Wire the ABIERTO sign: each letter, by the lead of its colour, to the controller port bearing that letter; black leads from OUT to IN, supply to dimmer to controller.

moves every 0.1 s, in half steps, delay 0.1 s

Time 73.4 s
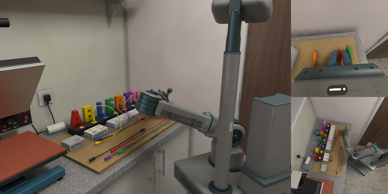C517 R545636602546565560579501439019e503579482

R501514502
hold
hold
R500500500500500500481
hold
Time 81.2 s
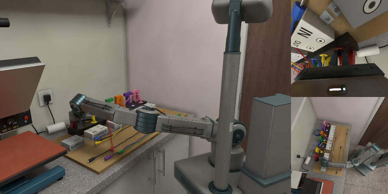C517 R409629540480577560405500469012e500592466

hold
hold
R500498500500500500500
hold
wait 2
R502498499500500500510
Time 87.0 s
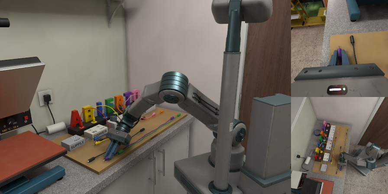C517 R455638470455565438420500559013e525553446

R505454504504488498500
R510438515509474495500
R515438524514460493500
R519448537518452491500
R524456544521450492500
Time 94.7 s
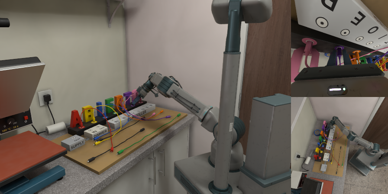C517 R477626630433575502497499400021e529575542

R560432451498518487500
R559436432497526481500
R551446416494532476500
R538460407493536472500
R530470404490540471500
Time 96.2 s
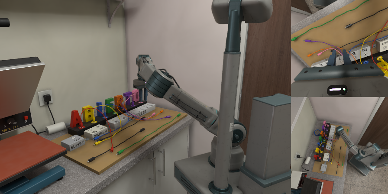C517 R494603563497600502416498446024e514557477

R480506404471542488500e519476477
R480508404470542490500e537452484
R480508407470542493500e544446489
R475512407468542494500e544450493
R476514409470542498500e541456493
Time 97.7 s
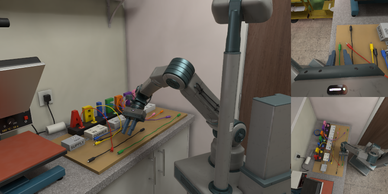C517 R474622492460569439416500555024e531542456

R489534483494512505500
R496518493
hold
hold
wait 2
R492506488500496500496
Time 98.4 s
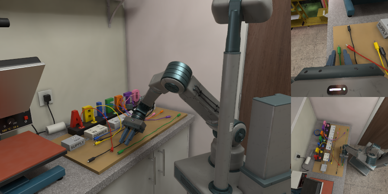C517 R471630488452564440422500562024e529545454

R484514477499494498500
R485526476499494498500
R489530483500496500500
R494528492
R498522496
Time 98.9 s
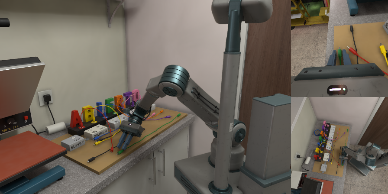C517 R468635483455564438419500559020e526548453

R502514499
R500506500
hold
hold
R500500500500500500480
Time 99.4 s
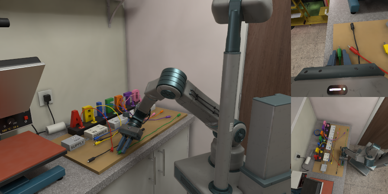C517 R468638483455564438419500559020e524550453

hold
hold
hold
hold
hold
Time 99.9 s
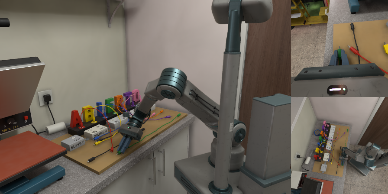C517 R468638483455564438419500559011e524550453

hold
hold
hold
R502476504502498499500
R505450506505492497500
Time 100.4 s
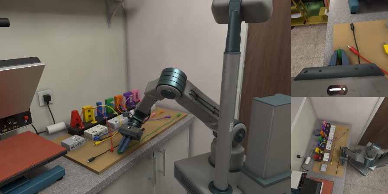C517 R468638483455564438419501559012e524550453

R509430513513482491500
R510424524522472486500
R511432539529466485500
R513444552533462485500
R512454563536464486500
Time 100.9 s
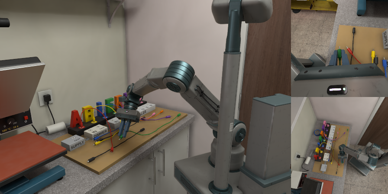C517 R470620490475579443408499539012e530544453

R512462572537466488500
R512468581538468492500
R510472589539470493500
R510474594540472495500
R507476597541474497500
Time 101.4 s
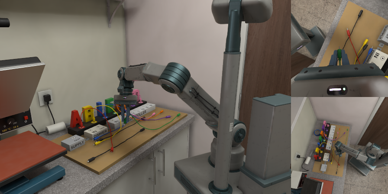C517 R473610511497596471400499509012e527546456

R504478601540474500500
R501480603539476502500
R498482606539478502500
R495482608539480505500e482516514
R487482607538480508500
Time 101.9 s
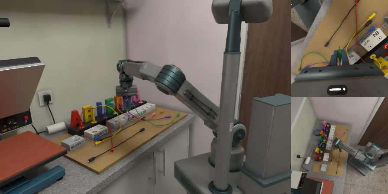C517 R474605539498600507401500486012e523549460

R484484609538480508500
R475484609536482509500
R466484609535484511500
R454486609533486512500
R445488604531488511500
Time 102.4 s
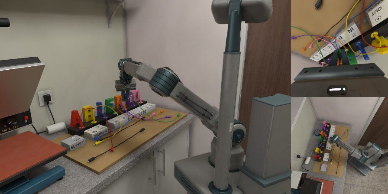C517 R467600569487591538405499470012e518553468

R435496601529488512500
R429506594526490511500
R435534580522494511500
R447562563516496510500
R466580535510496506500
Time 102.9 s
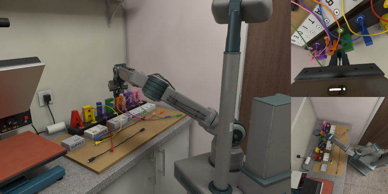C517 R452602592477580556407499462012e510562483

R488586511
R500576496
R503558489
R504536487
R506516486
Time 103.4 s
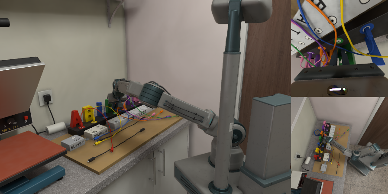C517 R448623596474576559408499461012e506571484

R504506491
hold
hold
R502500499
hold
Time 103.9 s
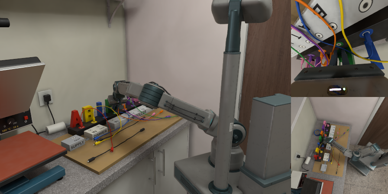C517 R449624594474577559408499461012e506571482

hold
hold
hold
hold
R500502500
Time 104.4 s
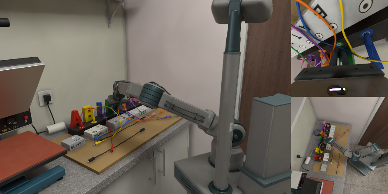C517 R449624594474577559408499461012e506570482

R500506500
R500510500500502500500
R500510500
R500512500
R502514499
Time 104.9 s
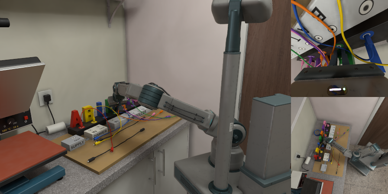C517 R449626594474577559408499462012e506572482

R500516500
hold
hold
R498502501
hold
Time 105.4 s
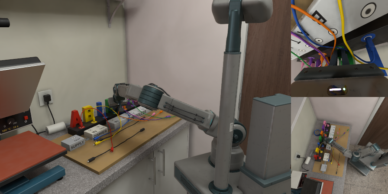C517 R449628594474576559408499462012e505572482

R498506501497500499500
R498516501
R498524501497498499500
R500528500
R500530500495500498500
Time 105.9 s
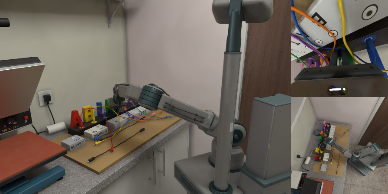C517 R449629594474577559408499461012e505573482

R499532498
R499534498
hold
R498528501
R498516501494500496500
R498506501496500497500
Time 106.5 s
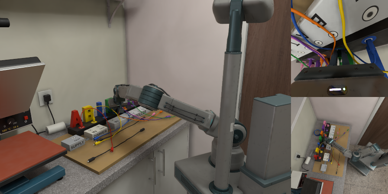C517 R449629594474576559408498461012e505573482

R498500501498500501500
R498496501
R498496501500500500500
hold
hold
